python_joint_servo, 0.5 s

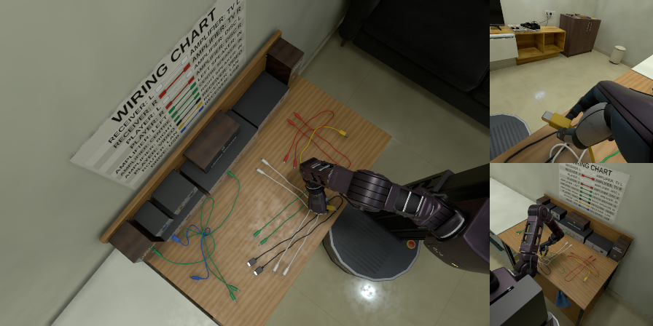R joints 145 39 116 111 -133 -72 -132, 220 -376 121, -27 42 -87, 85 53 0, 5, tips 13 26 105, 13 50 106, 6 38 53, -8 36 47, -19 35 43. Torso joints 567. Base. Camera 498 -528 1240, -18 -16 -97, -65 76 0
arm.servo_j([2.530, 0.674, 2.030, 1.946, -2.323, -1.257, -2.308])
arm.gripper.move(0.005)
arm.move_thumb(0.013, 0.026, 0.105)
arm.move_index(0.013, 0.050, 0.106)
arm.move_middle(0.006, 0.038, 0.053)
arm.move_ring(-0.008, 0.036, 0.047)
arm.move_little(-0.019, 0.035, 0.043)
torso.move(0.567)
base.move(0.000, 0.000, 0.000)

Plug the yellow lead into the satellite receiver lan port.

arm.gripper.move(0.000)
arm.move_thumb(0.014, 0.036, 0.102)
arm.move_index(0.015, 0.041, 0.103)
arm.move_little(-0.018, 0.035, 0.043)
base.move(0.007, 0.012, 0.060)
